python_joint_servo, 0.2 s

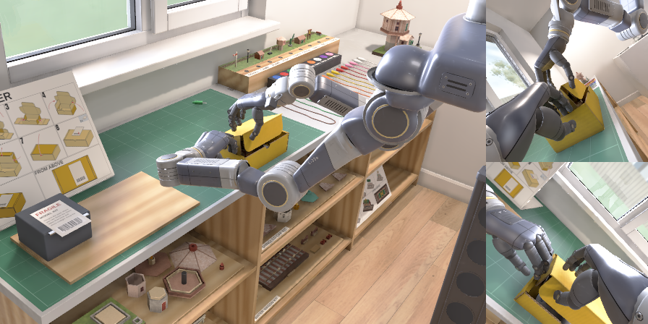R joints -3 36 -39 88 -4 -76 33, 568 21 880, 20 1 -98, 96 18 20, 45, tips 17 15 125, 21 71 125, 4 78 125, -12 72 122, -27 74 109. L joints 13 45 -6 30 89 -94 -107, 564 78 825, 7 -75 -66, -4 66 -75, 16, tips 15 -32 124, 21 -62 125, 6 -62 125, -12 -63 121, -28 -65 109. Torso joints 547. Base. Camera -250 1116 1572, 51 -70 -50, -78 -62 6
right.servo_j([-0.053, 0.633, -0.677, 1.529, -0.076, -1.319, 0.575])
right.gripper.move(0.045)
right.move_thumb(0.017, 0.015, 0.125)
right.move_index(0.021, 0.071, 0.125)
right.move_middle(0.004, 0.078, 0.125)
right.move_ring(-0.012, 0.072, 0.122)
right.move_little(-0.027, 0.074, 0.109)
left.servo_j([0.235, 0.778, -0.113, 0.522, 1.550, -1.644, -1.868])
left.gripper.move(0.016)
left.move_thumb(0.015, -0.032, 0.124)
left.move_index(0.021, -0.062, 0.125)
left.move_middle(0.006, -0.062, 0.125)
left.move_ring(-0.012, -0.063, 0.121)
left.move_little(-0.028, -0.065, 0.109)
torso.move(0.547)
base.move(0.000, 0.000, 0.000)

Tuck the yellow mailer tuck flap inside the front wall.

right.servo_j([-0.050, 0.635, -0.676, 1.515, -0.080, -1.302, 0.572])
right.gripper.move(0.030)
right.move_thumb(0.015, 0.027, 0.123)
right.move_middle(0.004, 0.079, 0.124)
right.move_ring(-0.013, 0.072, 0.122)
left.servo_j([0.231, 0.778, -0.122, 0.498, 1.531, -1.639, -1.874])
left.gripper.move(0.000)
left.move_thumb(0.015, -0.031, 0.124)
left.move_index(0.021, -0.061, 0.126)
left.move_middle(0.005, -0.044, 0.117)
left.move_ring(-0.013, -0.063, 0.121)
torso.move(0.546)
